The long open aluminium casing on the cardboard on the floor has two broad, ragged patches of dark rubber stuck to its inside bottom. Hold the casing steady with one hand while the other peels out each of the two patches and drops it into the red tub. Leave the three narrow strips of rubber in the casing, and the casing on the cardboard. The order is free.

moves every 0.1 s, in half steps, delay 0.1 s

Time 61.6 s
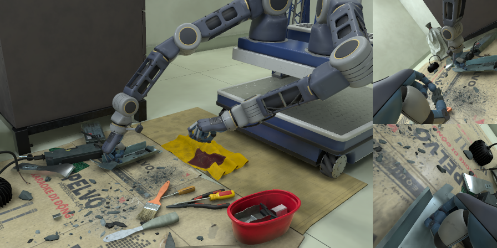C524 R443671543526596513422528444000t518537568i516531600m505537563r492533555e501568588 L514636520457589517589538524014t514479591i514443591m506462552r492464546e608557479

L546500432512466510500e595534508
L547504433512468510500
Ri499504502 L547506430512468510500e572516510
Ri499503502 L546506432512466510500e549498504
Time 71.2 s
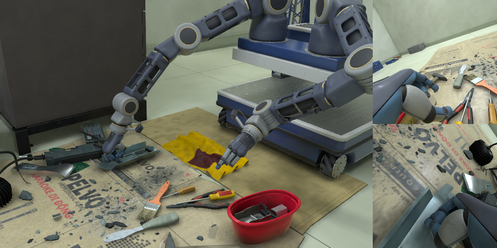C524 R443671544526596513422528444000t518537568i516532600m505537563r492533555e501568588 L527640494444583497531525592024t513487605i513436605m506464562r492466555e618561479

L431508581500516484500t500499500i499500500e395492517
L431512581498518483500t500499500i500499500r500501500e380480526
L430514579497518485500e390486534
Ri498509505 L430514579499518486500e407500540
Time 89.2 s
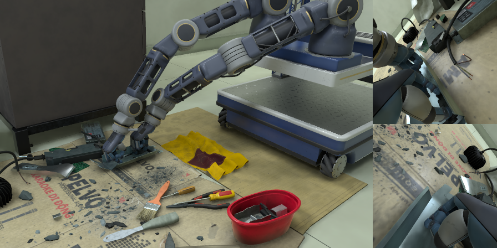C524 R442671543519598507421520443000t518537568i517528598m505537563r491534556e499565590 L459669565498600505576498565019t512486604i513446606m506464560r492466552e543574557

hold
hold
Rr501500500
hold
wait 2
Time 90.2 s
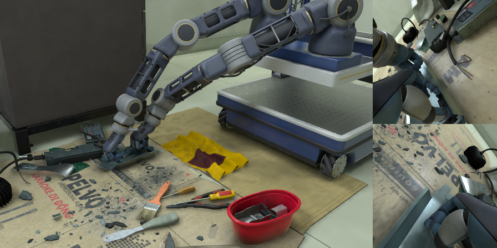C524 R442671543519598507421520442000t518537568i517529598m505537563r492534556e499565590 L459669565498600505576498565019t512486604i513446606m506464560r492466552e543574557

Rr500500499
hold
Ri497514507
hold
hold
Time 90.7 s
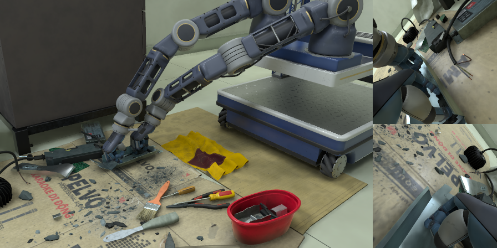C524 R442671543519598507421520443000t518537568i517528598m505537563r492534555e499565590 L459669565498600505576498565019t512486604i513446606m506464560r492466552e543574557

hold
hold
hold
hold
hold
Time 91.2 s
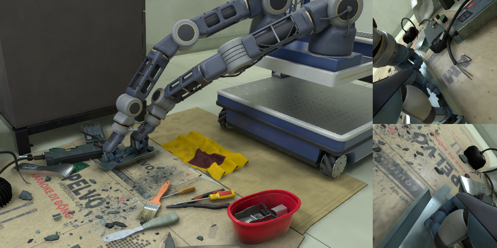C524 R442671543519598507421520443000t518537568i517528598m505537563r492534555e499565590 L459669565498600505576498565019t512486604i513446606m506464560r492466552e543574557

R507518504 L504514501
R507520504 L501512498
Rr500500501 L499510494
L498508493
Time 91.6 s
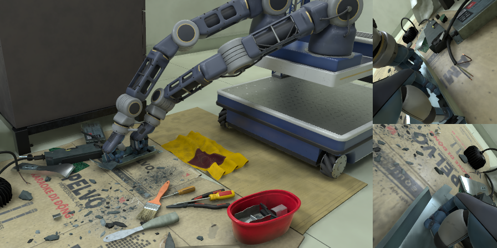C524 R442671543519598507421520443000t518537568i517528597m505537563r492534555e499565590 L458669564498600506576498565020t512488605i513447606m506464559r492466552e543574557

Ri497515507 L496508492t501488498i501509497m500500499r500500499
R509520505 L495508488t501485498i501510497m500500498
Ri497516508 L493506486499500502500t501483498i501510497
L493506486t501480498i502510497r500499499
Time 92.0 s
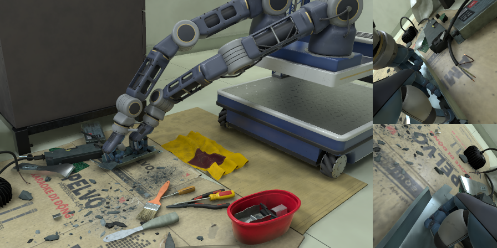C524 R442672543519598507421520443000t518537568i517528597m505537563r492533556e500565590 L458669563499600506576497565022t512492605i513452605m506464558r492466552e543575558

Ri497515508 L495506488t501478497i502509496m500499499r500499498
Rr500501500 L496506489t501476496i502509496m500499499
Lt501474496i502509496m500499498
Ri496516508 Lt500472496i501510496r500500499
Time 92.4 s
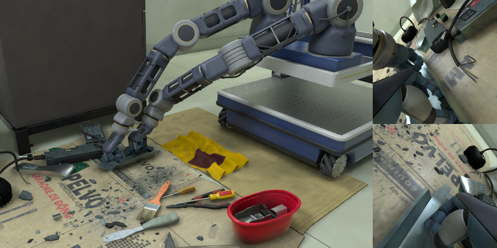C524 R442671543519598507421520443000t518537568i517528598m505537563r492534556e500565590 L457669563499600507576496565024t513495605i514455604m506463557r492465550e544576559

Lt501471495i501511495
Ri496517508 Lt501470495i501512495m500500499r500500499
Ri496516507 Lt501469495i502513494m500500499
Lt502468494i503514493m500500498r500499499
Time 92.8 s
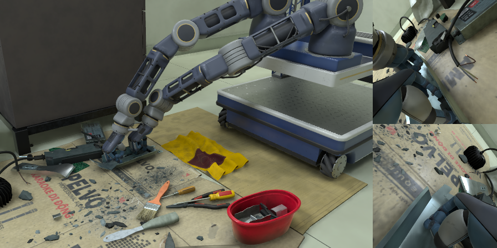C524 R442671543519598507421520443000t518537568i517528598m505537563r492534555e499565590 L457669563499600507576496565024t513494605i514455604m506463555r492465549e544576559

Ri496517508 Lt502467494i503515493r500499499
Ri496518508 Lt502466493i503515492r500499499
Ri496519508r500500501
Ri496518508
Ri496520508
hold
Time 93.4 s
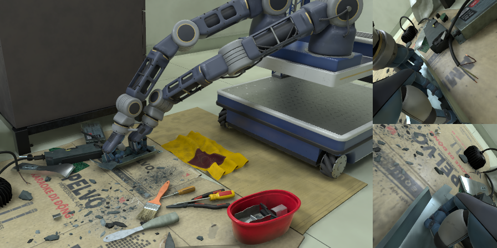C524 R442671543519598507421520443000t518537568i517528597m505537563r492534556e499565590 L457669563499600507576496565023t513494605i515455604m506463554r492464548e544576559

hold
L498502493
Ri496518509 L498498493
L501500498m500500499r500500499
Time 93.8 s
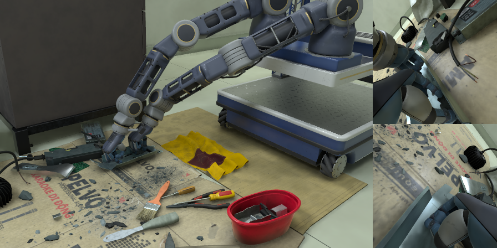C524 R442672543519598507421520443000t518537568i517529597m505537563r492534556e499565590 L457669563499600507576496565022t513493605i515455604m506463553r492464548e543575558

L499494502t502487496i501507497
Ri496518508 L500492503t500505503i497487506m500501504r500502503
Lt500501503i498490506m499501510r500503508
Rr500500499 L500500500t500499502i498493505r500502508
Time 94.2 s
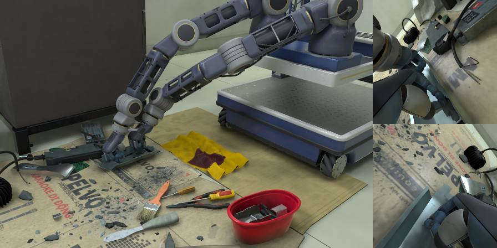C524 R442671543519598507421520443000t518537568i517528598m505537563r492534556e499565590 L457667562498600505576498565000t512471602i515463601m506463553r492464547e543573556

Lt500495501i500500502
Lt500494500i500504499
Ri496517508 Lt500494500
R500502500500500500500 Lt500494500
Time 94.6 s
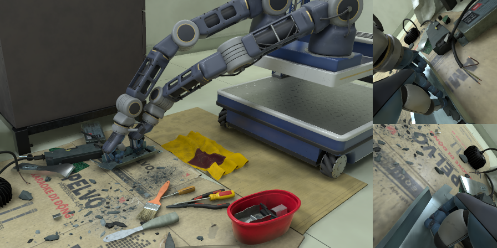C524 R442672543519598507421520443000t518537568i517529597m505537563r491534555e499565590 L457667562498600505576498565000t513469605i514456606m505464563r492466555e542573555

Lt501493498i501506498m500500499
Lt502485494i503516494m500500497r500500498
Ri497514506r501500501 Lt503478489i505524488
Ri497513506 Lm500500497r500500497
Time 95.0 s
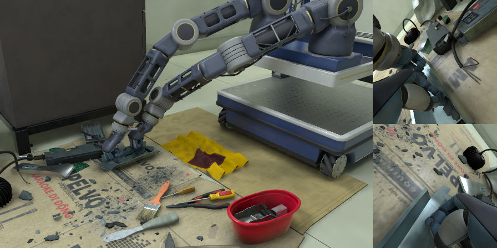C524 R442671543519598507421520443000t518537568i516533600m505537563r491534555e499564590 L457667562498600505576498565000t513465605i514457605m505463562r492466555e542573555

Ri497512505 Lt502487494i503514494m501500497
Ri498511505 Lt502496498i501504498r500500498
Ri498509504 Lt503498499i501501499m500500497r500500498
Lt502498499r500500498
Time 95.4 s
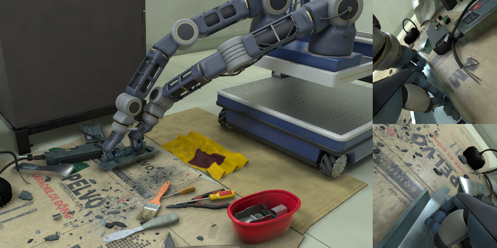C524 R442670543519598507421520442000t518537568i516533600m505537563r492534556e499564590 L457667562498600505576498565000t510466604i514459605m506463558r492466552e542573555

Li501502499r500499498
Ri498508504r499500500 Lr500499499
Lm500500501r500499500
Ri498507504
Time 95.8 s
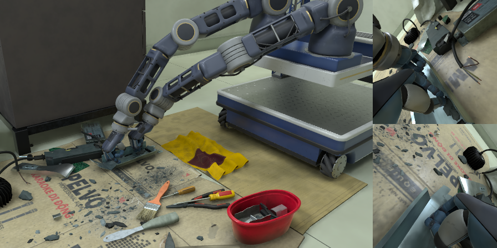C524 R442671543519598507421520442000t518537568i516532600m505537563r492534556e499564590 L457667562498600505576498565000t512466604i515457605m505463556r492465550e542573555

Ri498506503
hold
hold
hold
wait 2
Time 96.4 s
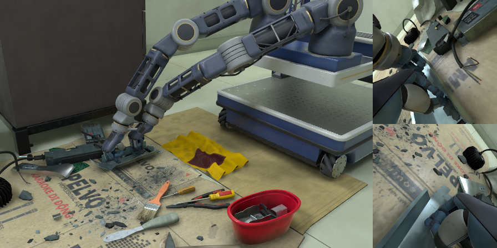C524 R441671543519598507420519443000t518537568i516532600m505537563r491534556e499564590 L457667562498600505576498565000t512466604i515457605m505463557r492465550e542573555

Ri499506503
hold
hold
hold
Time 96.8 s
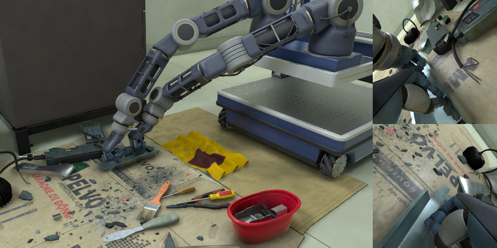C524 R441671543519598507420519443000t518537568i516532600m505537563r491534556e499564590 L457667562498600505576498565000t512466604i515457605m505463557r492465550e542573555

hold
Ri499505503r501501500
hold
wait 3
Ri498506503
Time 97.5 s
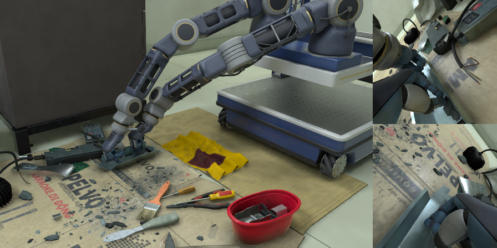C524 R441671543519598507421519442000t518537568i516531600m505537563r492534555e499564590 L457667562498600505576498565000t512466604i515457605m505463557r492465550e542573555

Ri498507503
Rr500499500
hold
Ri498508503r499499500
Rr499500500
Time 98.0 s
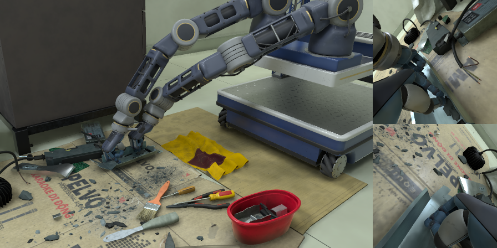C524 R441671543519598507421519442000t518537568i516531600m505537563r492534556e499564590 L457667562498600505576498565000t512466604i515457605m505463557r492465550e542573555

R503510503
Ri498507504
Ri498507504
Ri498506504
Ri498506503
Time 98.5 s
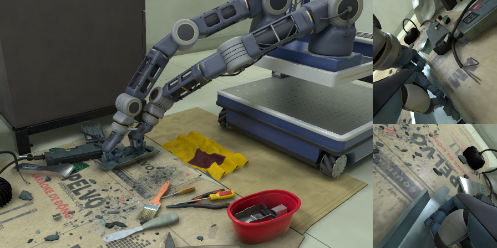C524 R441671543519598507420520443000t518537568i516531600m505537563r491534555e499564590 L457667562498600505576498565000t512466604i515457605m505463557r492465550e542573555

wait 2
Ri498508503
Rr501500500
hold
Ri498507504
hold
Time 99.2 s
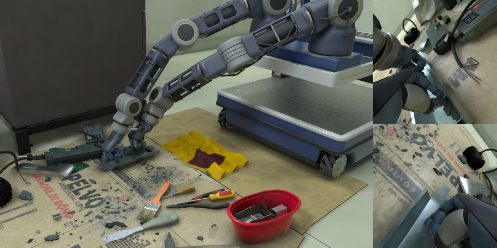C524 R441671543519598507420520443000t518537568i516532599m505537563r492534555e499564590 L457667562498600505576498565000t512466604i515457605m505463557r492465550e542573555

Ri498506504
Ri498506503
hold
Rr500501500
Ri498508503
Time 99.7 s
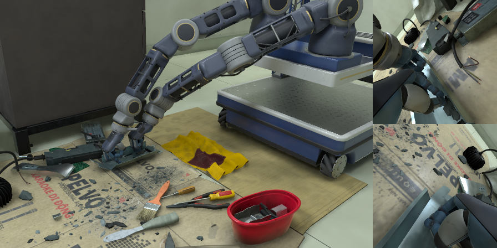C524 R441671543519598507421520443000t518537568i516531600m505537563r492534555e499564590 L457667562498600505576498565000t512466604i515457605m505463557r492465550e542573555

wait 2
Li500503499
Rr499500501 Lt501497499
Ri498506504
hold
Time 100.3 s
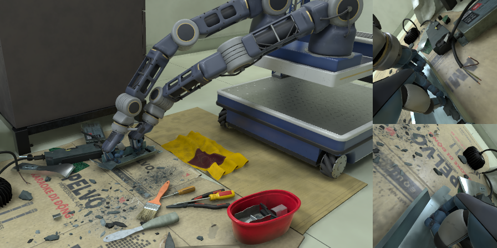C524 R441671543519598507421519443000t518537568i516532599m505537563r491534556e499564590 L457667562498600505576498565000t512466604i515457605m505463557r492465550e542573555

Ri499505503
Rr500499500
hold
Ri498507503
Rr501500499
hold
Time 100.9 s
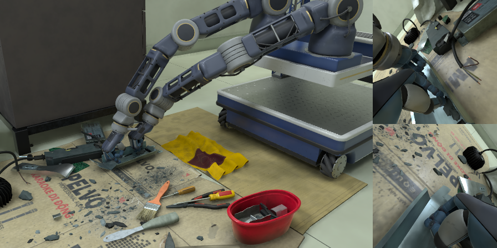C524 R441671543519598507420519443000t518537568i516531600m505537563r491533556e499564590 L457667562498600505576498565000t512466604i515457605m505463557r492465550e542573555

hold
hold
hold
hold
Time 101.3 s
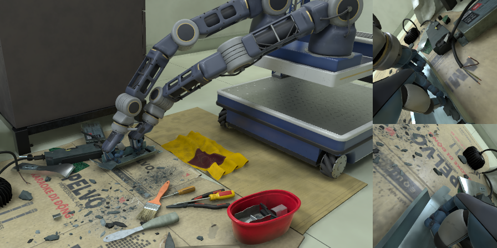C524 R441671543519598507421520443000t518537568i516531600m505537563r492534555e499564590 L457667562498600505576498565000t512466604i515457605m505463557r492465550e542573555

Ri499506503
hold
hold
Rr500500501
Ri499505503
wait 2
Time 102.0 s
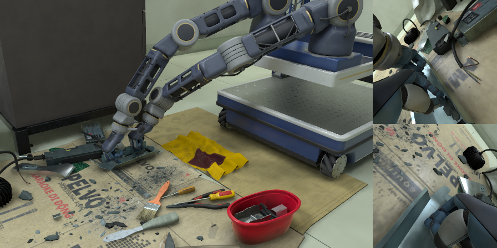C524 R441671543519598507421520443000t518537568i516531600m505537563r492533556e499564590 L457667562498600505576498565000t512466604i515457605m505463557r492465550e542573555

hold
Rr499501500
hold
Ri498506503
hold
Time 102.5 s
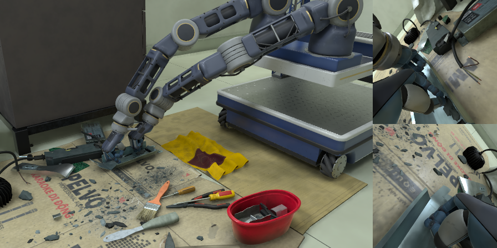C524 R441671543519598507420519443000t518537568i516531600m505537563r491534556e499564590 L457667562498600505576498565000t512466604i515457605m505463557r492465550e543573555

hold
hold
Ri498507503r501500500
hold
Rr501500499
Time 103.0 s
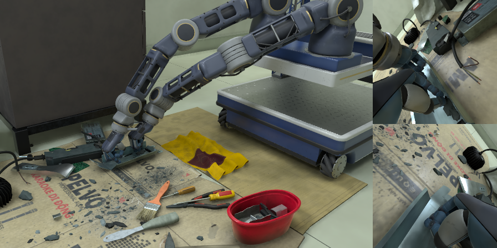C524 R441671543519598507420519443000t518537568i516531600m505537563r491534556e499564590 L457667562498600505576498565000t512466604i515457605m505463557r492465550e543573555

hold
Rr500499499
Rr500499500
hold
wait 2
